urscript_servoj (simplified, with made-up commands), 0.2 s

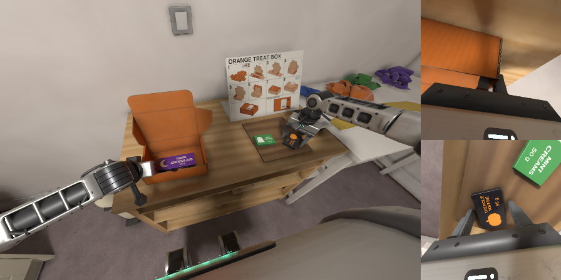R joints 45 69 -61 75 79 -73 59, 418 -493 23, 0 0 -100, 82 57 0, 74. L joints 39 45 -73 120 17 -76 71, 428 148 42, 57 -3 -82, 5 100 0, 9. Torso joints 398. Base. Head -15 50. Camera 113 -20 516, 62 -17 -77, -26 -97 0
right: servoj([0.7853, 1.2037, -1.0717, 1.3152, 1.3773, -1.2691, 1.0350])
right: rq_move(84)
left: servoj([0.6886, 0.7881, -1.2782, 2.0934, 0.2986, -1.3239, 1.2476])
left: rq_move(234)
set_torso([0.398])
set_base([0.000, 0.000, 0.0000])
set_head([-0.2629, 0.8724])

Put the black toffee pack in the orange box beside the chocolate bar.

right: rq_move(91)
left: servoj([0.6781, 0.7834, -1.2858, 2.0761, 0.2829, -1.3093, 1.2552])
left: rq_move(255)
